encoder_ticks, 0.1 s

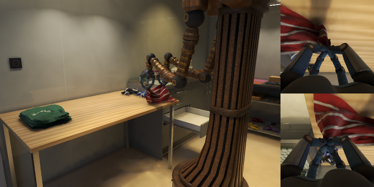R joints -32 10 27 111 -6 -108 -41, 623 -177 964, 20 0 -98, 71 69 14, 8, tips 0 -16 174, 12 0 172, -1 12 171, -10 1 171. L joints -28 12 11 107 -6 -108 -31, 627 79 962, 20 0 -98, -68 72 -14, 4, tips 0 11 176, 14 -1 175, 0 -13 176, -10 3 175. Torso joints 530. Base. Camera -572 1440 1319, 67 -71 -22, -73 -68 0
1688,2158,2351,3313,1982,816,1578,8,0,-16,174,12,0,172,-1,12,171,-10,1,171,1735,2184,2170,3265,1984,824,1693,4,0,11,176,14,-1,175,0,-13,176,-10,3,175,530,0,0,2048

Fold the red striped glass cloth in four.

1670,2130,2339,3368,1989,809,1605,0,0,5,160,-17,0,151,0,-15,151,16,0,150,1737,2151,2170,3329,1986,814,1689,0,0,-14,157,-24,0,146,0,25,145,25,0,146,530,0,0,2048
